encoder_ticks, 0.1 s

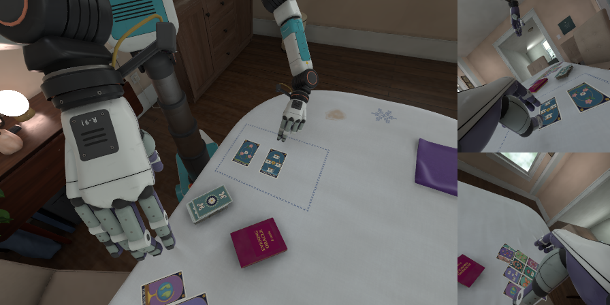R joints 92 18 -88 81 -123 77 -113, 633 14 414, 0 0 -100, 100 0 0, 93, tips 15 -10 122, 21 103 119, 4 105 123, -13 105 119, -28 101 98. L joints -25 55 -13 82 -15 39 58, 327 359 62, 36 -41 -84, -71 46 -53, 15, tips 15 -32 122, 24 -63 123, 7 -63 122, -8 -31 78, -18 -32 68. Torso joints 543. Camera 773 94 659, -60 8 -80, 27 96 -10
3097,2249,1047,2974,653,2922,761,93,15,-10,122,21,103,119,4,105,123,-13,105,119,-28,101,98,1765,2678,1900,2977,1876,2493,2703,15,15,-32,122,24,-63,123,7,-63,122,-8,-31,78,-18,-32,68,543

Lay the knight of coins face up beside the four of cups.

3097,2249,1047,2974,653,2922,761,93,15,-10,122,21,103,119,4,105,123,-13,105,119,-28,101,98,1712,2707,1928,3039,1920,2425,2755,16,15,-32,122,24,-63,123,7,-62,122,-8,-32,78,-18,-33,71,543
